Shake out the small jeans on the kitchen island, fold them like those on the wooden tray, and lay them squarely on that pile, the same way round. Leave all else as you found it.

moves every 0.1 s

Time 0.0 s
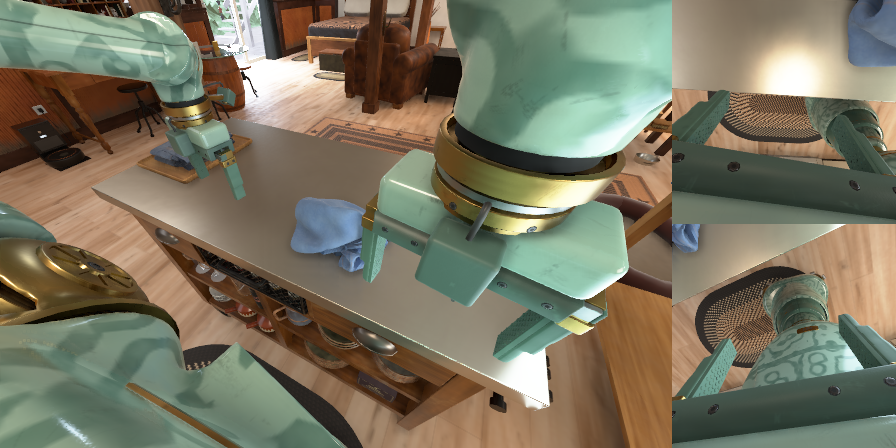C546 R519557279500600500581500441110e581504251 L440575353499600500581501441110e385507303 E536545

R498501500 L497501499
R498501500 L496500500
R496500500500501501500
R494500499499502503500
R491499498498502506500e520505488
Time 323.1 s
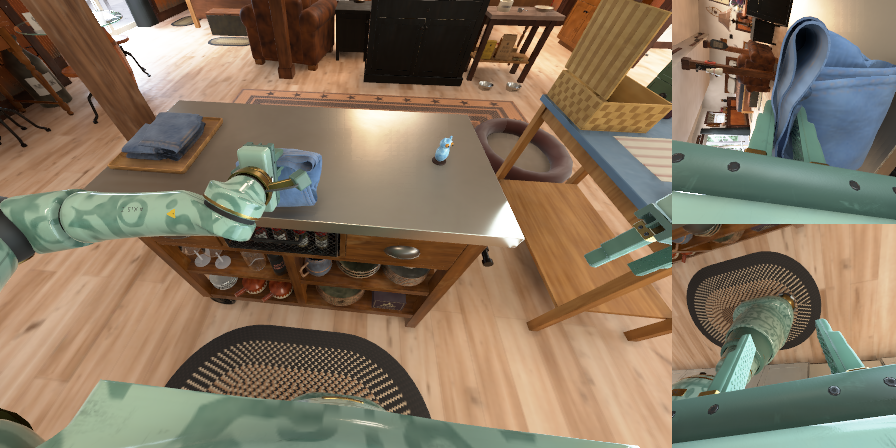C552 R606588298483598502598518491066e638542228 L468581361510530595497595470018e392565297 E506552

L501468509498500501500
L501467510498500501500e503477509
L501468509498500500500e503476508
L501470508498500500500
L500481505
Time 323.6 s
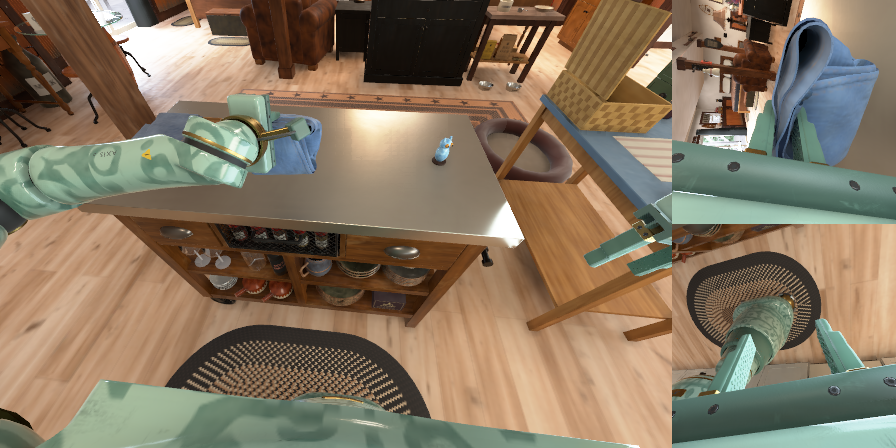C552 R606588298483598502598517491066e638542228 L469564366509534594497594466018e393555301 E506552

hold
hold
hold
hold
hold
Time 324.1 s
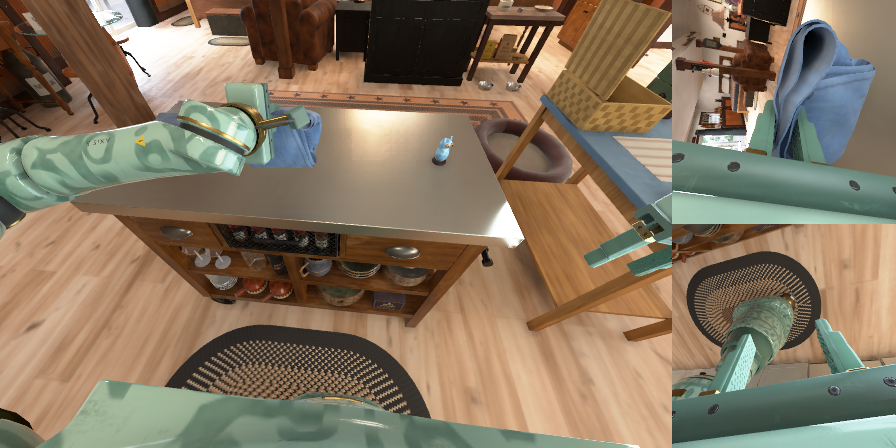C552 R606588298483598502598518491066e638542228 L469563367510534594497594466018e394554301 E506552

hold
hold
hold
hold
hold
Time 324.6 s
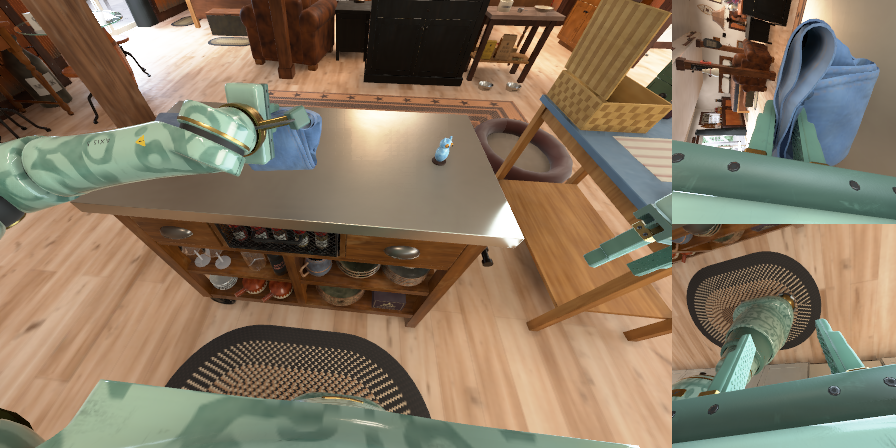C552 R606588298483598502598518491066e638542228 L469563367509534594497594466018e394554301 E506552

hold
hold
hold
hold
hold
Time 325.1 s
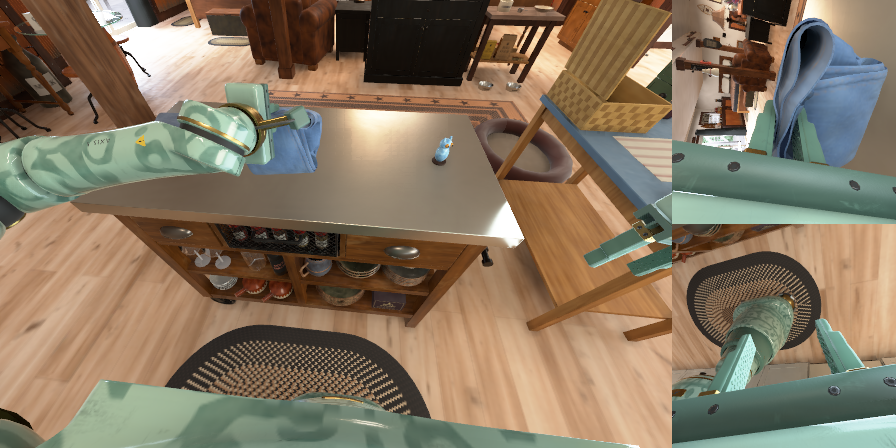C552 R606588298483598502598518491066e638542228 L469563367509534594497594466018e394554301 E506552

hold
hold
hold
hold
hold
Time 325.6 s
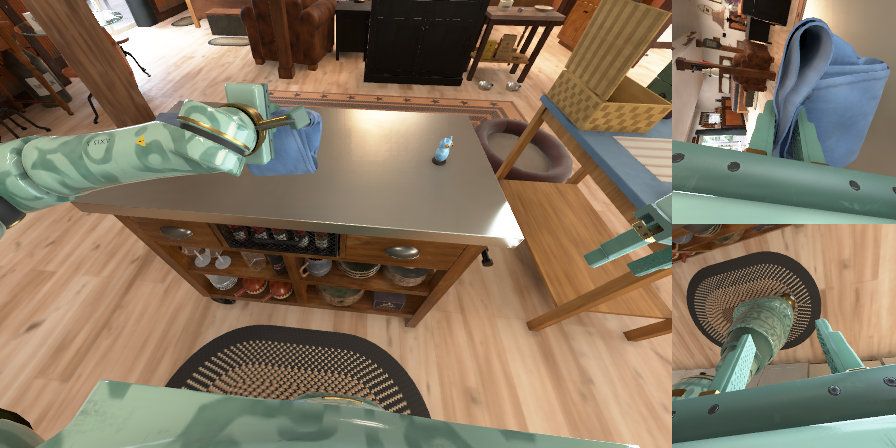C552 R606588298483598502598518491066e638542228 L469563367509534594497594466018e394554301 E506552

hold
hold
hold
hold
hold
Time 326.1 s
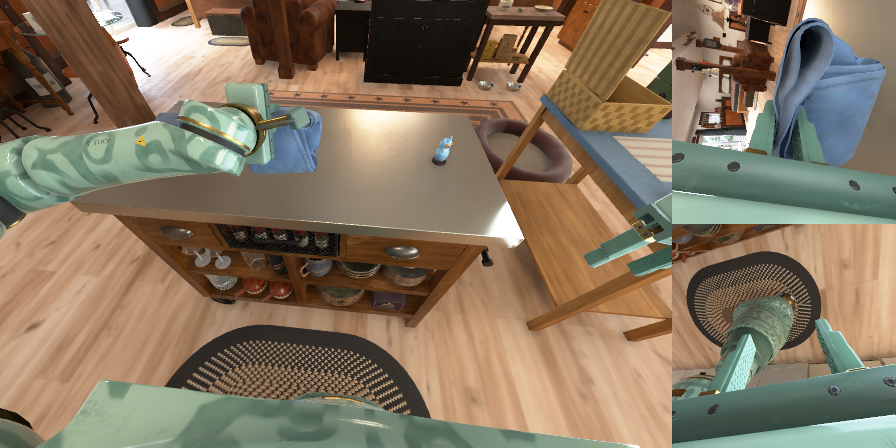C552 R606588298483598502598518491066e638542228 L469563367509534594497594466018e394554301 E506552

hold
hold
hold
hold
hold
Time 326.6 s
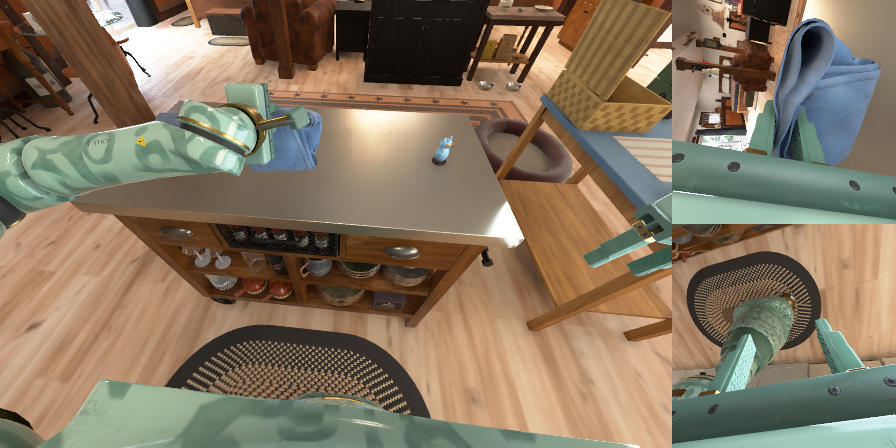C552 R606588298483598502598518491066e638542228 L469563367509534594497594466018e394554301 E506552

hold
hold
hold
hold
hold
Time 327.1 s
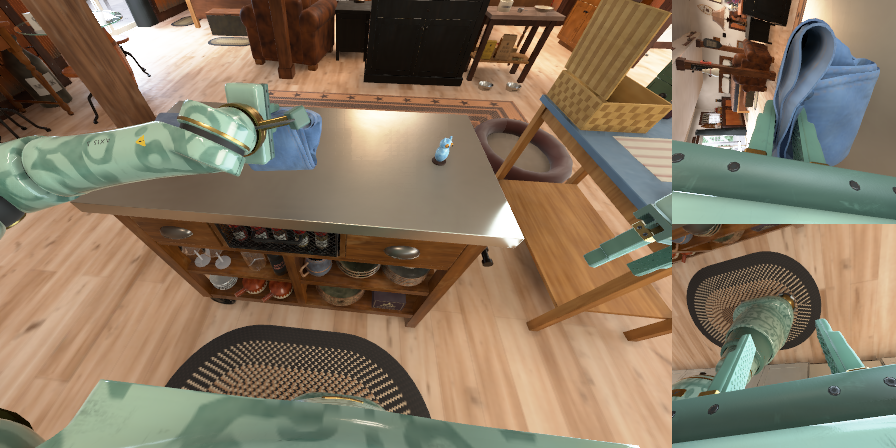C552 R606588298483598502598518491066e638542228 L469563367509534594497594466018e394554301 E506552

hold
hold
hold
hold
hold
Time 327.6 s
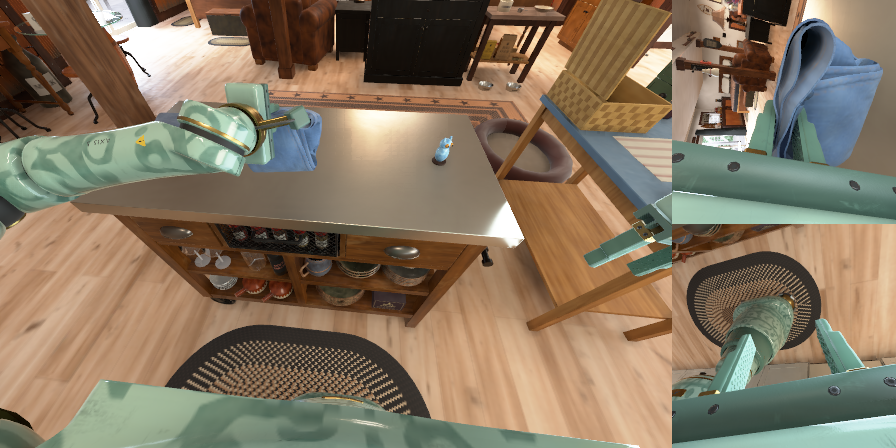C552 R606588298483598502598518491066e638542228 L469563367509534594497594466018e394554301 E506552

hold
hold
hold
hold
hold
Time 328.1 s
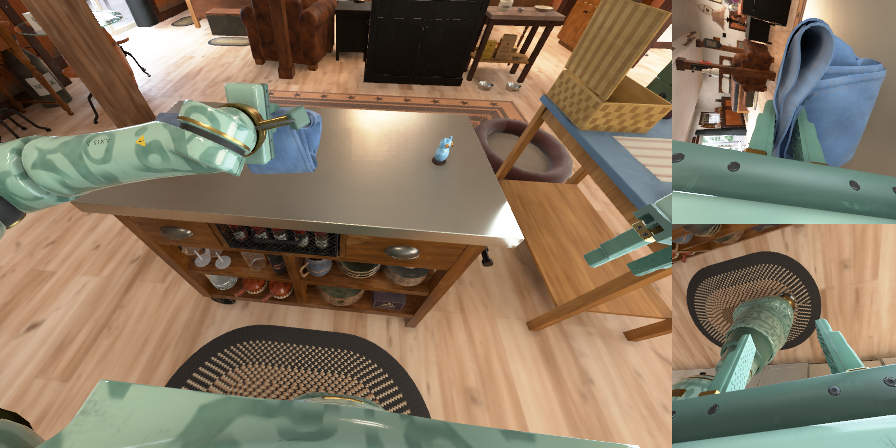C552 R606588298483598502598518491066e638542228 L469563367509534594497594466018e394554301 E506552

hold
hold
B501501500
B502505500
B505513500
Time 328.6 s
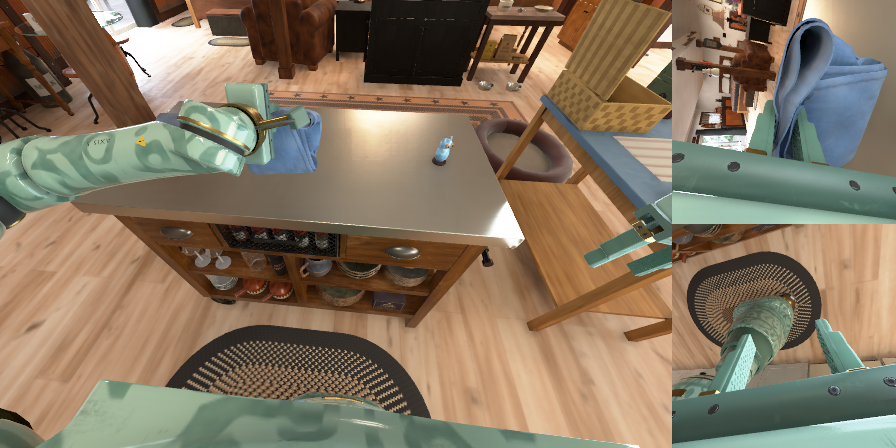C552 R605588298482598502598518491066e638542228 L469562367509534594497594466018e393554301 E506552

B509522500
B512530500
B515538499
B518545499
B520551499
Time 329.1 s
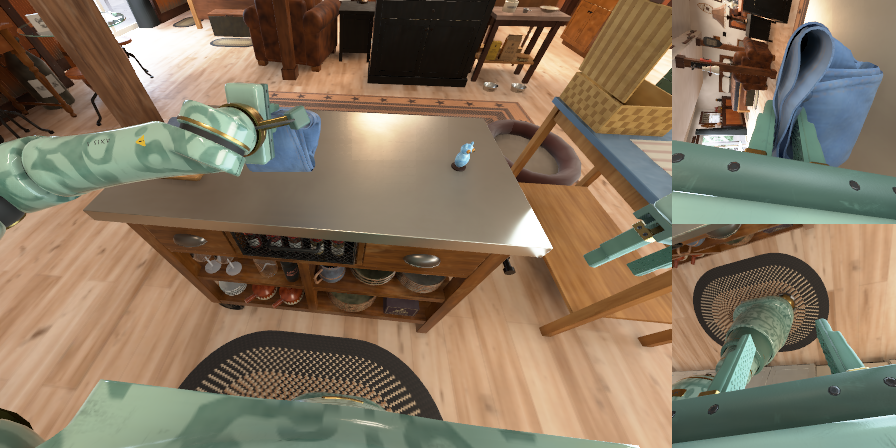C552 R605588298482598502598518491066e638542228 L469562367509534594497594466018e393554301 E506552

B522556499
B524561499
B526565499
B527567500
L499501500 B527567499
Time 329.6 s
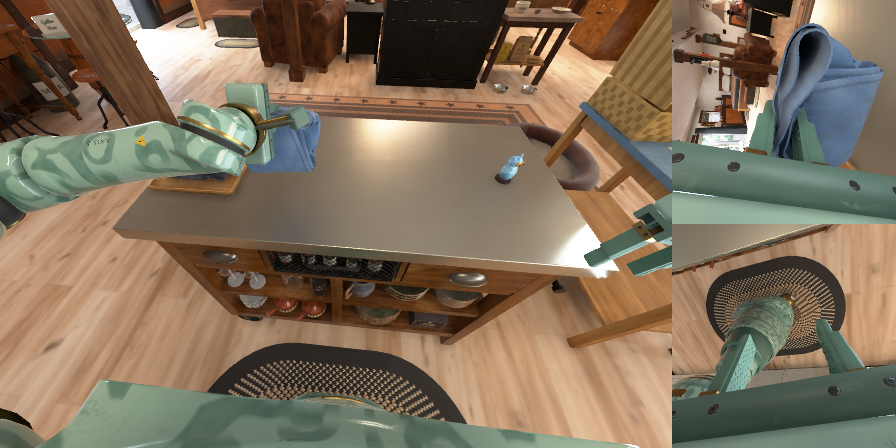C552 R606588298483598502598518491066e638542228 L469563367509534594497594466018e394554301 E506552

B527567499
B526566499
B525564500
B524560499
B523556499
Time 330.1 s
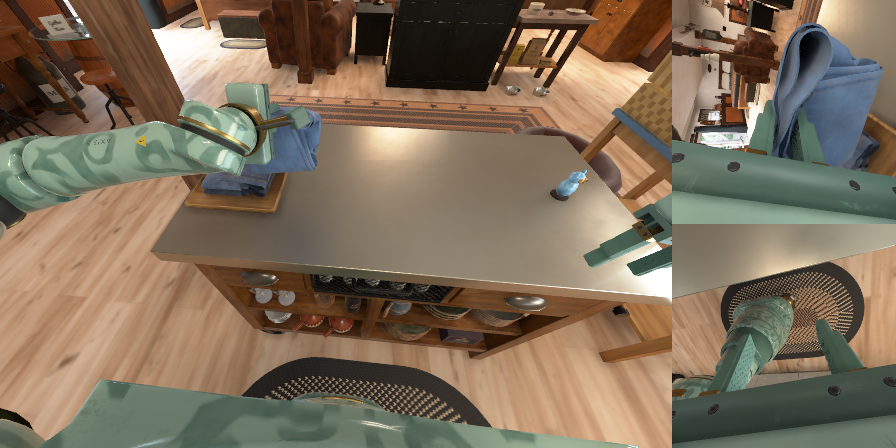C552 R606588298483598502598517491066e636542229 L469563366510534594497594466018e391554302 E506552

B521552499
B518546500
B515539500
B512530500
B509523499
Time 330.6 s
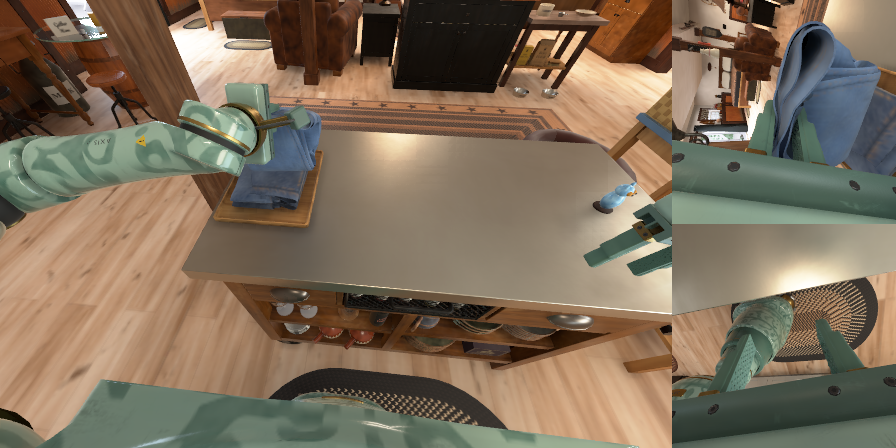C552 R606588298483598501598517491066e638542228 L469563367510534594497594466018e393554301 E506552

B506514499
hold
hold
hold
hold
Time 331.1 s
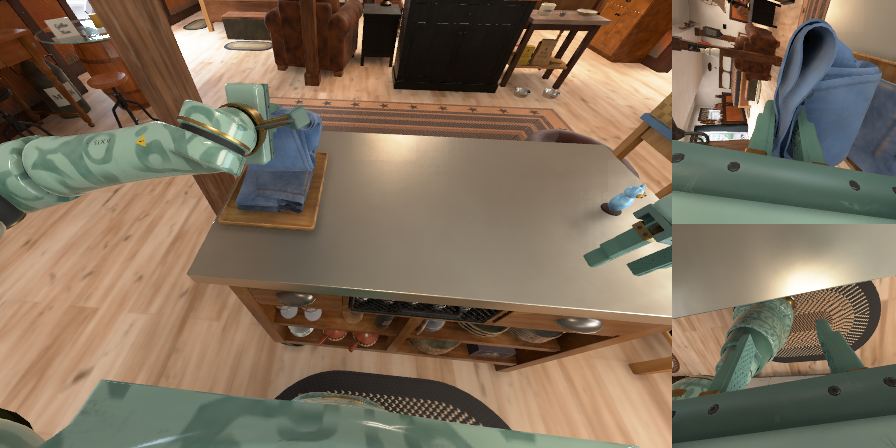C552 R605588298482598502598518491066e638542228 L469563367509534594497594466018e393554301 E506552

hold
hold
hold
hold
hold
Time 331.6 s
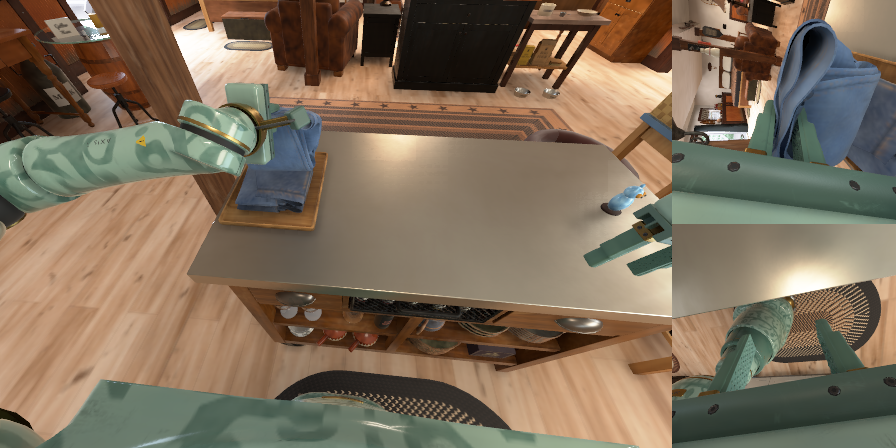C552 R606588298483598502598518491066e638542228 L469563367509534594497594466018e393554301 E506552

hold
hold
hold
hold
hold
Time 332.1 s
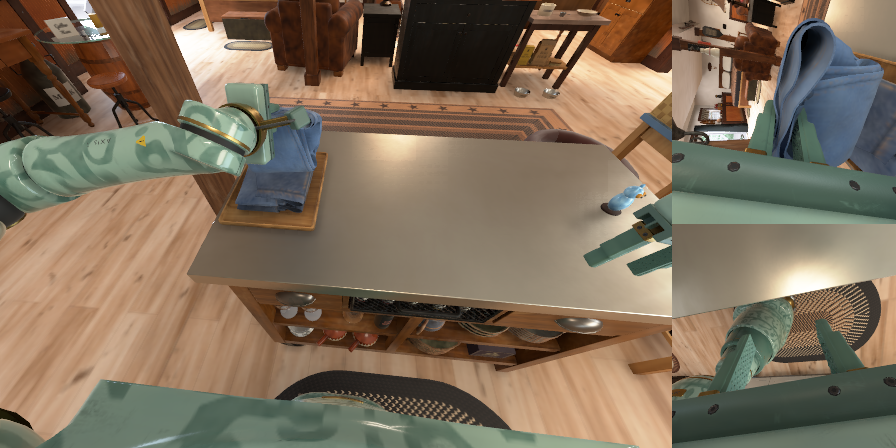C552 R606588298483598502598518491066e638542228 L469563367509534594497594466018e394554301 E506552

hold
hold
hold
hold
hold
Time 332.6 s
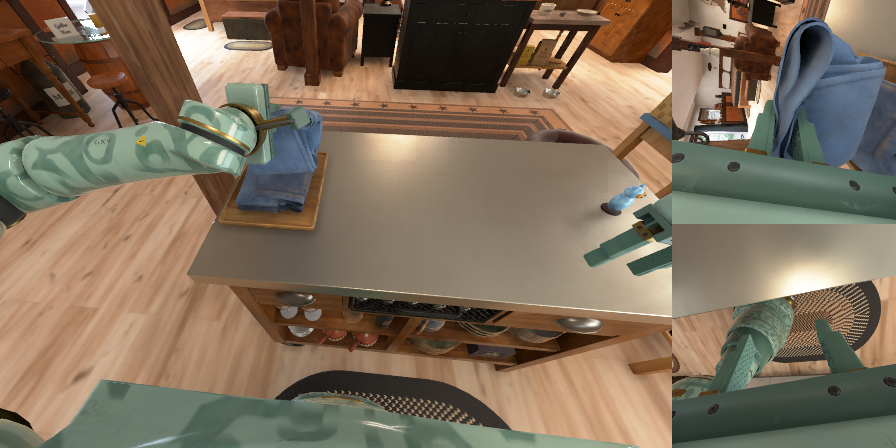C552 R606588298483598502598518491066e638542228 L469563367509534594497594466018e394554301 E506552

hold
hold
hold
hold
hold
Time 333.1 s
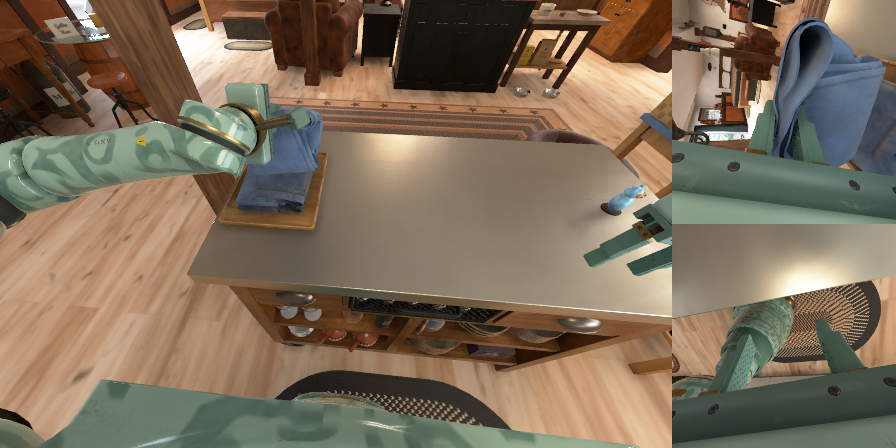C552 R606588298483598502598518491066e638542228 L469563367509534594497594466018e394554301 E506552

hold
hold
hold
hold
hold
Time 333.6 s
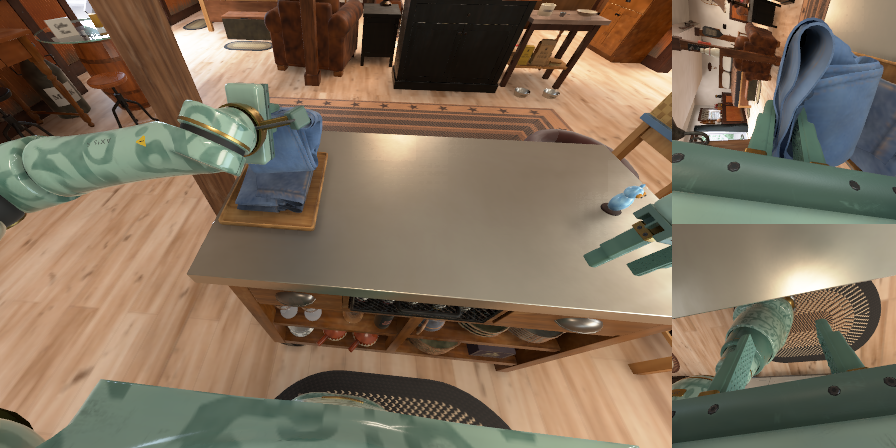C552 R606588298483598502598518491066e638542228 L469563367509534594497594466018e394554301 E506552

hold
hold
hold
hold
hold
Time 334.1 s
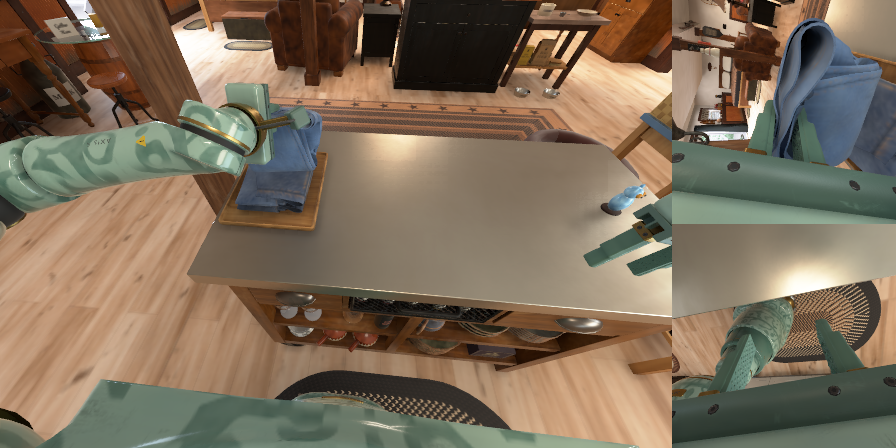C552 R606588298483598502598518491066e638542228 L469563367509534594497594466018e394554301 E506552

hold
hold
hold
hold
hold
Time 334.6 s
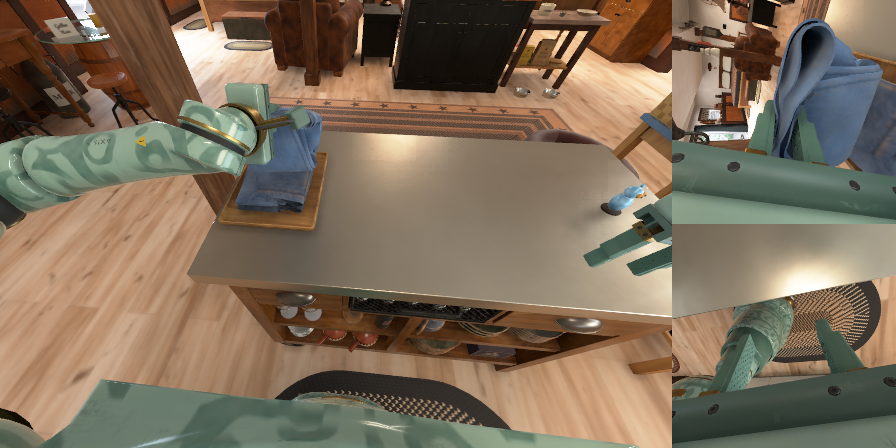C552 R606588298483598502598518491066e638542228 L469563367509534594497594466018e394554301 E506552

hold
hold
hold
hold
hold
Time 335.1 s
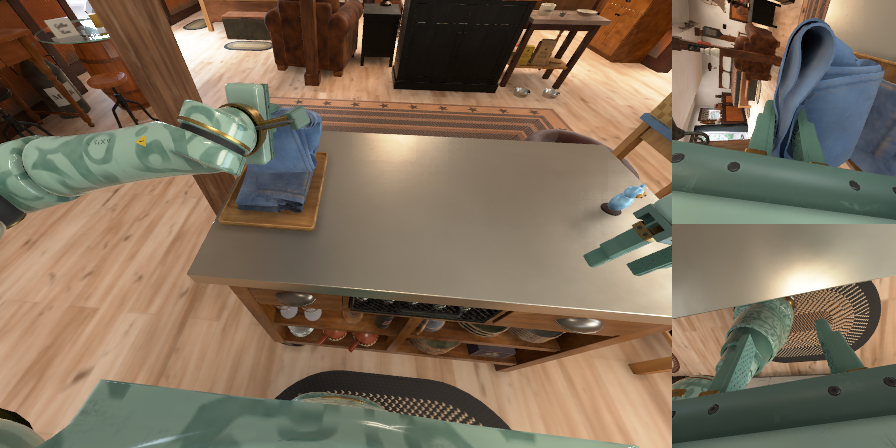C552 R606588298483598502598518491066e638542228 L469563367509534594497594466018e394554301 E506552

hold
hold
hold
hold
hold
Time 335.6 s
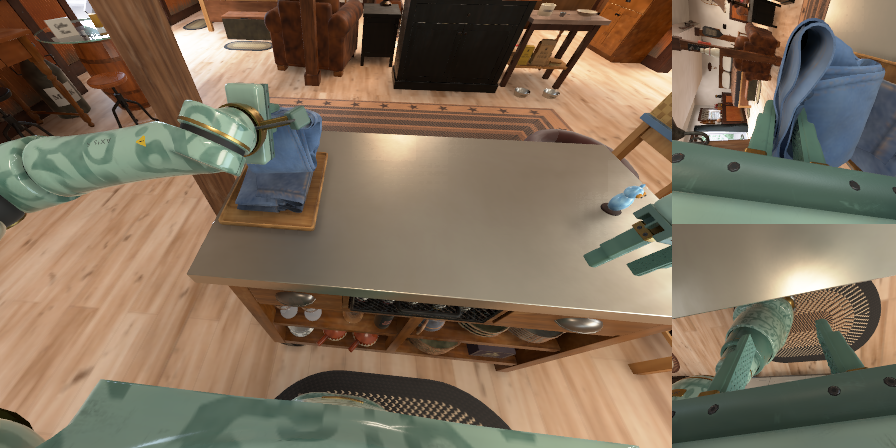C552 R606588298483598502598518491066e638542228 L469563367509534594497594466018e394554301 E506552

hold
hold
L498501509
L496501519501501500500
L495501523
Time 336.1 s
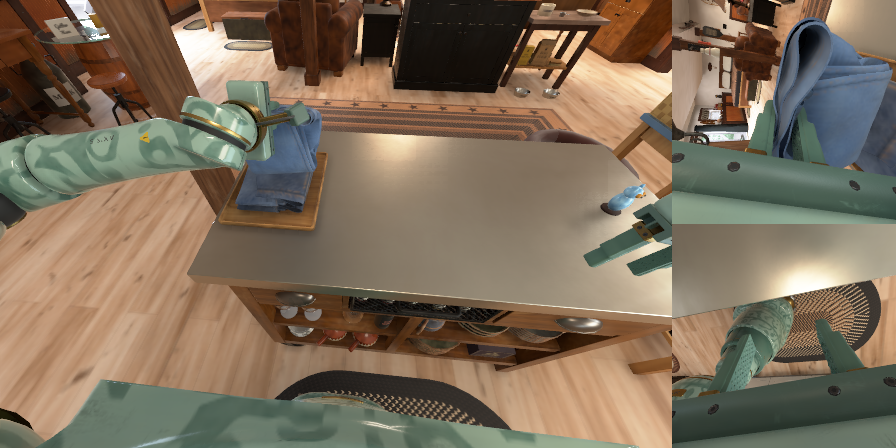C552 R606588298483598502598518491066e638542228 L468563370510534594497594467018e394554301 E506552

L494501523502501500500
L494501523
L495501522501501500500
L495501523501501500500
L495501522502501500500
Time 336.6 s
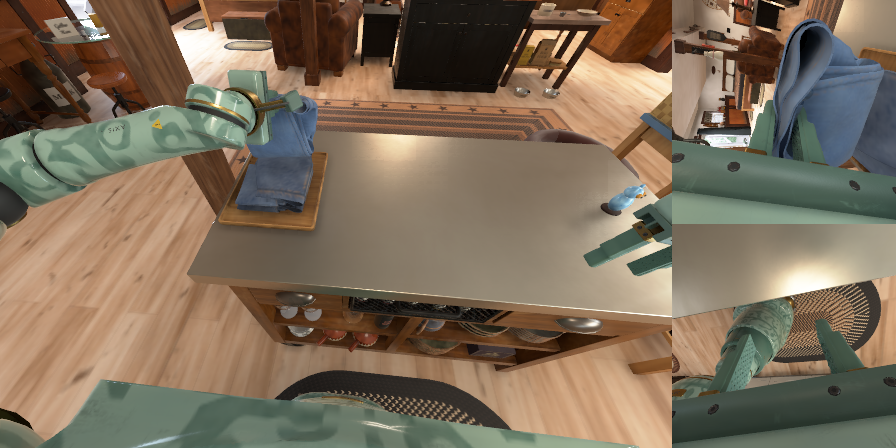C552 R606588298483598502598518491066e638542228 L465563383511532594496595468018e394554301 E506552

L496502518
L498504515
L499505513
L500505513500501500500
L500505513
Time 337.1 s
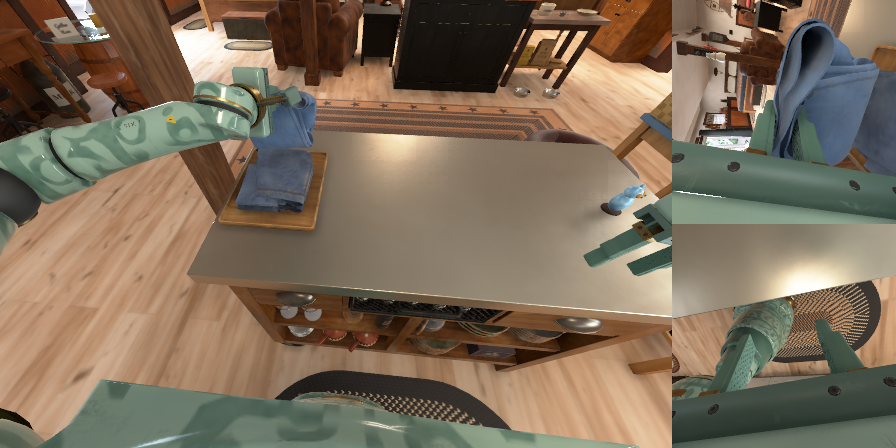C552 R606588298483598502598518491066e638542228 L464565392512531594496595470018e396555302 E506552

L499505513e505496504
L499505512e505496504
L499504512e505496504
L500505513500501500500
L499505512
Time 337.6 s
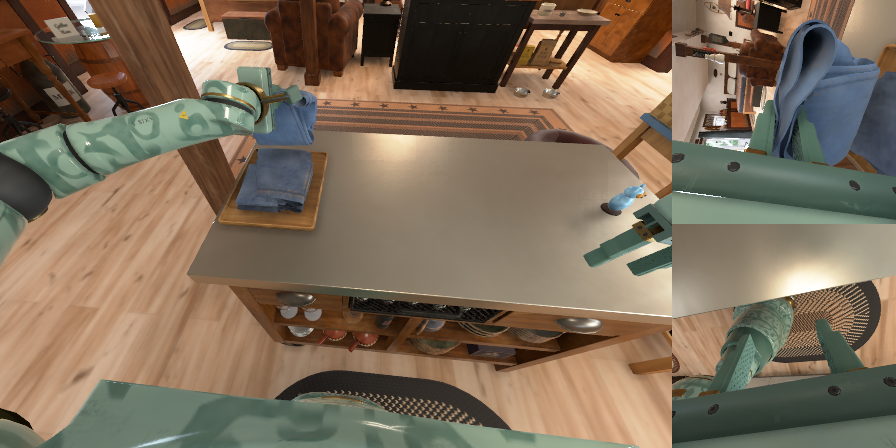C552 R606588298483598502598517491066e638542228 L464567398513531594496595470018e399555304 E506552

L499503507
hold
hold
L500500499
hold
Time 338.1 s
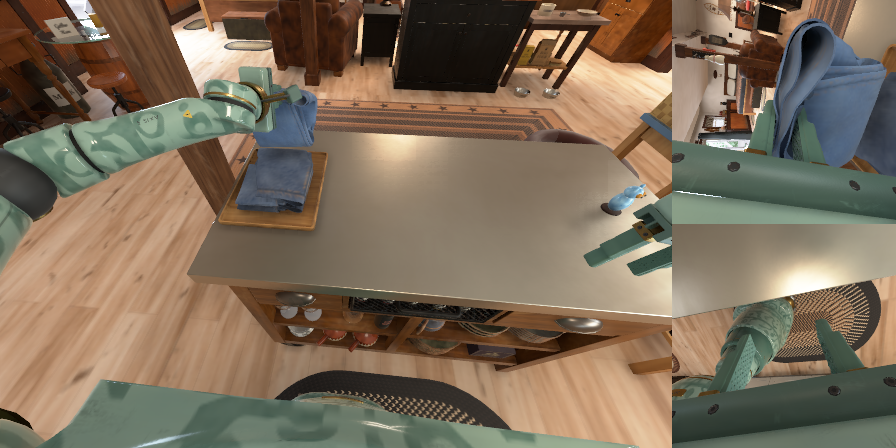C552 R606588298483598502598518491066e638542228 L463568401513531594496595470018e399555305 E506552

hold
hold
hold
hold
hold
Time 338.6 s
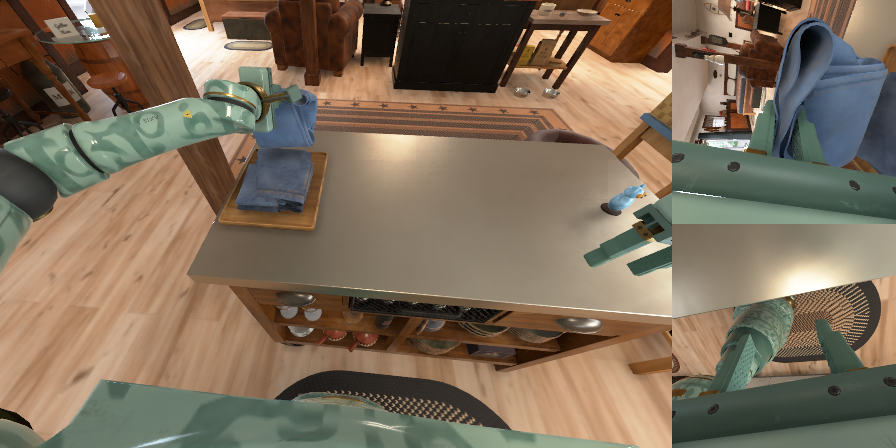C552 R606588298483598502598518491066e638542228 L463568401513531594496595470018e399555305 E506552

hold
hold
hold
L499504500
L498507502
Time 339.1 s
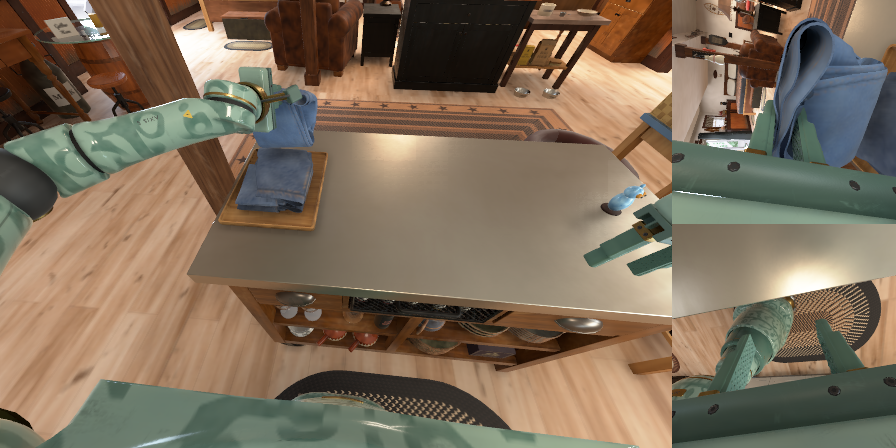C552 R606588298483598502598518491066e638542228 L463569401513531594496595470018e399555305 E506552

L497508502
L497508502
L497508502
L497508501
L498509496500500502500
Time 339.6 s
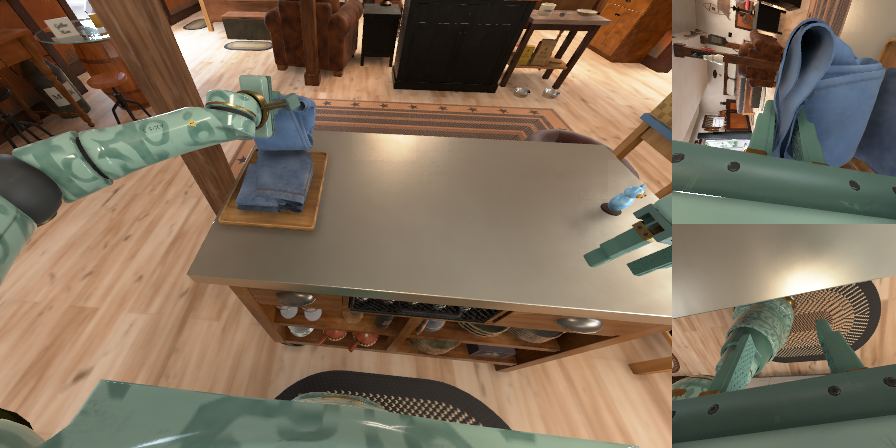C552 R606588298483598502598518491066e638542228 L462573402513531594496595470018e399557304 E506552

L497510490500501503500
L498510487500501503500
L498510487501501503500
L498511487501501503500
L498511487500501503500
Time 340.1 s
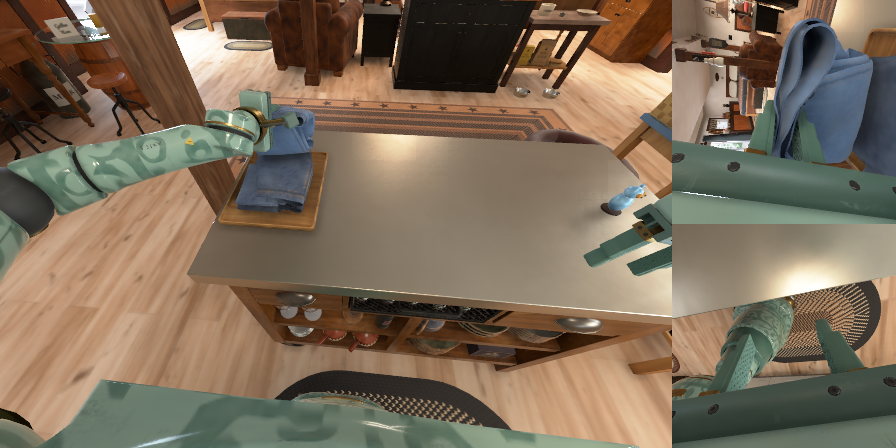C552 R606588298483598502598518491066e638542228 L461578397513530594490595471018e396560302 E506552

L498511487500501504500
L498511486501501504500
L498511485502501504500
L498511486502501504500
L498512486501501504500
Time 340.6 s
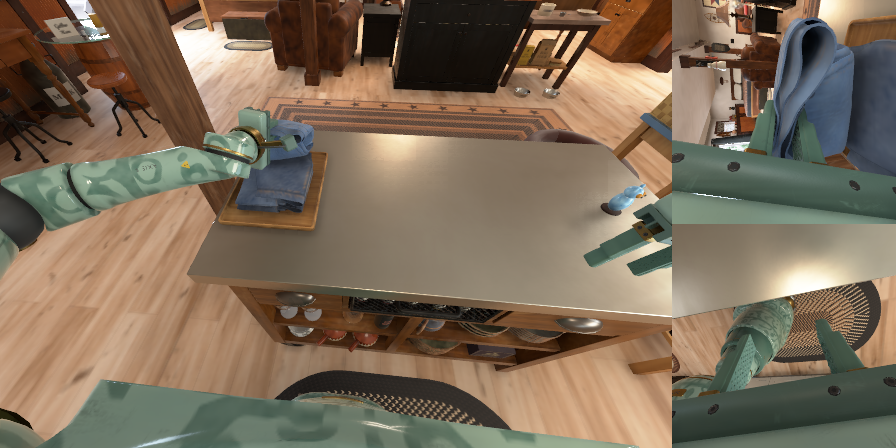C552 R606588298483598502598518491066e638542228 L460583390513530595484595472017e393562298 E506552

L498511486501501503500
L498512487501501503500
L498512488502501504500e495500496
L499513488501501504500
L499512489501501504500
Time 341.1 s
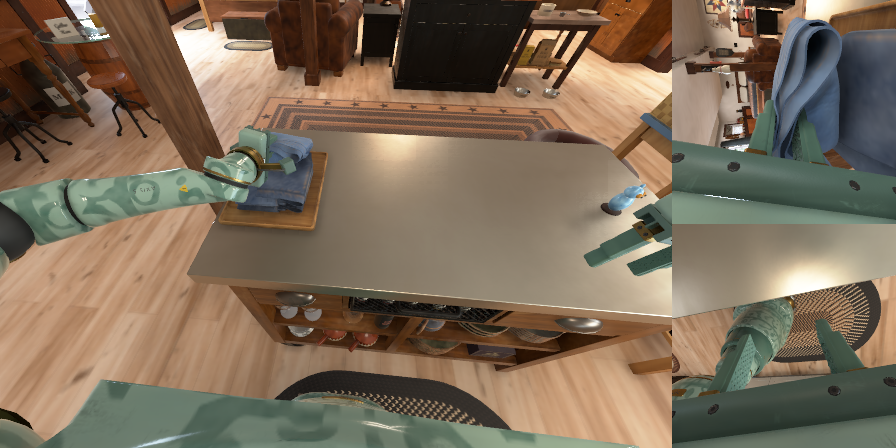C552 R606588298483598502598518491066e638542228 L459589384513528595478594475017e390564296 E506552

L498513489501501504500
L498512489502501504500
L498508493
hold
hold
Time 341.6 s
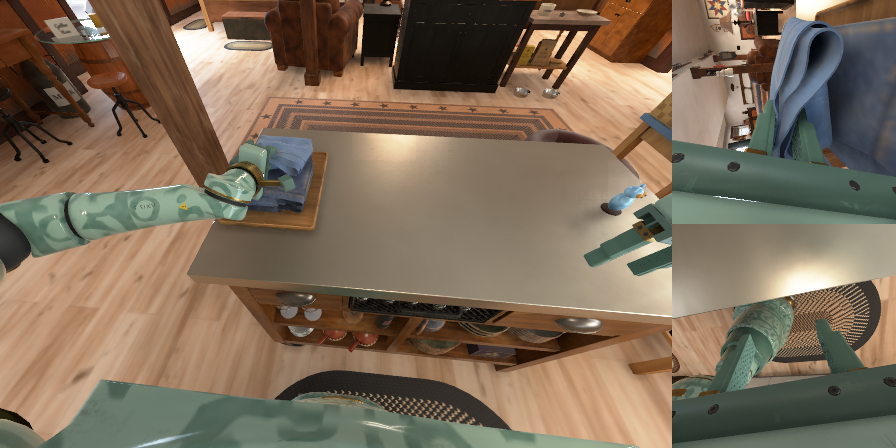C552 R606588298483598502598518491066e638542228 L459594379513527595472593477017e389567294 E506552

hold
hold
hold
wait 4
L500506497500500499500
L500511494499499498500
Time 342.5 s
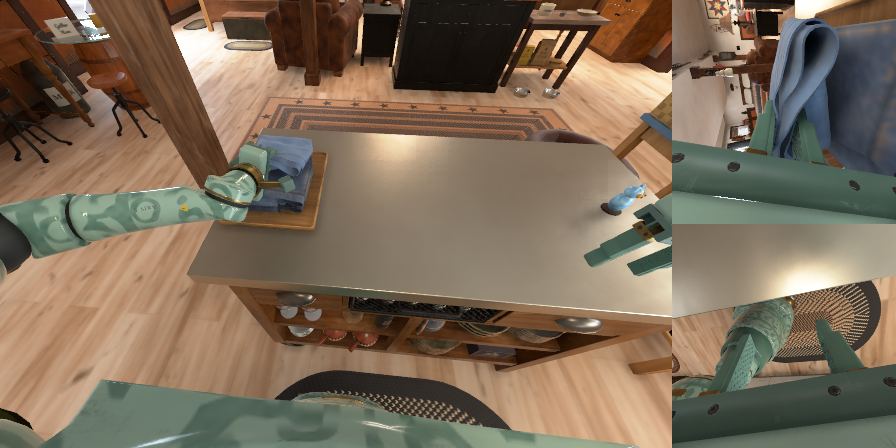C552 R606588298483598502598518491066e638542228 L459595378513527595473594477017e389567293 E506552

L499514492499499497500
L499513493500499497500
L499514493500499497500
L500513494499499497500
L500512494499499497500
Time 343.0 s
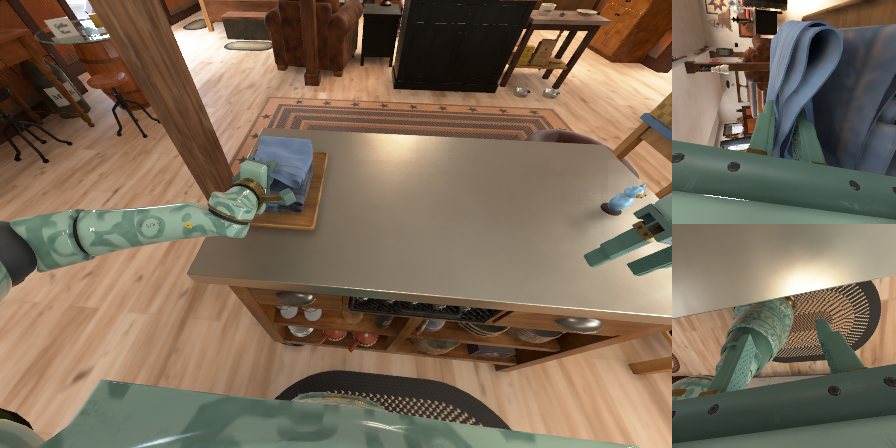C552 R606588298483598502598518491066e638542228 L459601375513527595479595476017e389571291 E506552

L499510495499499496500
L499510495499499496500
L499509496499498496500
L500509496499498496500
L500509496499499496500
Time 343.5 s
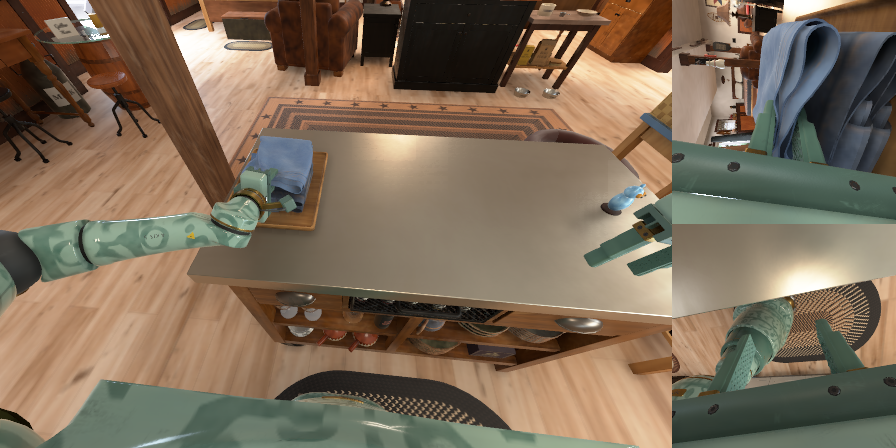C552 R606588298483598502598518491066e638542228 L459606373513527595486596474017e389574289 E506552

L500508496499499497500
L499506496499499497500
L500505496500499496500
L500505496500499496500
L500506496499499497500
